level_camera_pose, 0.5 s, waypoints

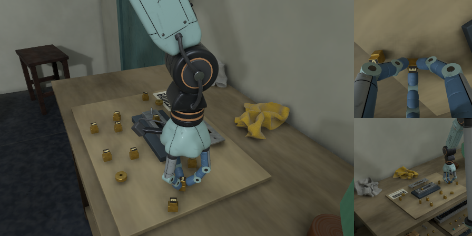R 32 409 410, 1 100 0, 61 0 79, 14, tips 0 -16 146, 13 7 146, -12 7 146. Base. Camera 449, 3 53 84, 100 -5 0
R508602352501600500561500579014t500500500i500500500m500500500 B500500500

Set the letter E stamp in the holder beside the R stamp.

R506586360501600500572499570001t500507497i492494496m509495496
